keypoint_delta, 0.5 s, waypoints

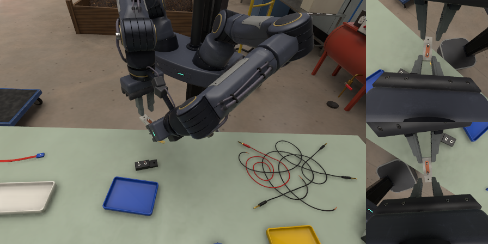R -94 394 450, -1 100 0, -76 0 -65, 24. L -60 424 405, -47 70 53, 75 0 66, 23. Camera 525, 4 70 71, 100 -5 0

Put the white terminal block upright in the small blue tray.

R470473536 L510506448449500455492500478
